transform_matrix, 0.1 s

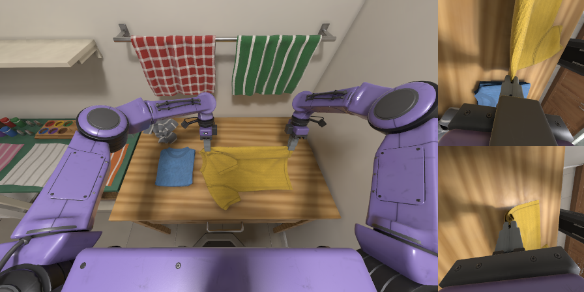R 529 -336 930, -33 -1 -95, -95 -1 33, 3. L 524 53 929, -33 -1 -94, -94 -1 33, 4. Base. Head 0 54. Camera 123 0 1508, 58 0 -81, 0 -100 0
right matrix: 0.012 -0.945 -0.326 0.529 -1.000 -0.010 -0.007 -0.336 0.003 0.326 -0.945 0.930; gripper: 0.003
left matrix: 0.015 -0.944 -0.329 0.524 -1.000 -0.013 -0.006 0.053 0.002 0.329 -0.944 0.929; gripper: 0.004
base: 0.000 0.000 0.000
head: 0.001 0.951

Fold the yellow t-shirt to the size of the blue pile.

right matrix: 0.012 -0.972 -0.235 0.555 -1.000 -0.010 -0.007 -0.336 0.004 0.235 -0.972 0.906
left matrix: 0.014 -0.971 -0.237 0.550 -1.000 -0.013 -0.006 0.053 0.003 0.238 -0.971 0.906; gripper: 0.003
head: 0.003 0.950
